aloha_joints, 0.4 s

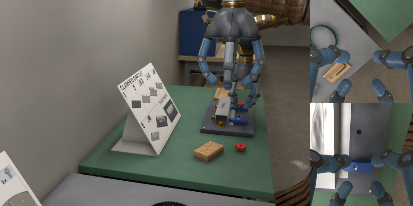R joints 12 75 -95 123 75 -94 -30, 405 109 933, 0 -2 -100, -77 63 -1, 54, tips 0 -37 178, 37 0 179, 1 37 179, -37 0 179. L joints 0 98 77 107 -101 -99 -18, 439 680 1183, 0 0 -100, 0 -100 0, 60, tips 0 40 179, 40 0 179, 0 -40 179, -39 0 179. Torso joints 342. Base. Camera 395 1501 1397, 27 -91 -33, -96 -28 -1
[-0.005, 1.715, 1.351, 1.865, -1.768, -1.736, -0.321, 0.31, 0.000, 0.040, 0.179, 0.040, 0.000, 0.179, 0.000, -0.040, 0.179, -0.039, 0.000, 0.179, 0.203, 1.313, -1.660, 2.139, 1.308, -1.649, -0.519, 0.28, 0.000, -0.037, 0.178, 0.037, 0.000, 0.179, 0.001, 0.037, 0.179, -0.037, 0.000, 0.179, 0.342, 0.000, 0.000, 0.000]

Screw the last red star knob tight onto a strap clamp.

[-0.005, 1.714, 1.351, 1.865, -1.768, -1.736, -0.321, 0.31, 0.000, 0.040, 0.179, 0.040, 0.000, 0.179, 0.000, -0.040, 0.179, -0.040, 0.000, 0.179, -0.015, 1.334, -1.647, 1.938, 1.312, -1.592, -0.802, 0.28, 0.000, -0.037, 0.178, 0.037, 0.000, 0.179, 0.000, 0.037, 0.179, -0.037, 0.000, 0.179, 0.343, 0.000, 0.000, 0.000]
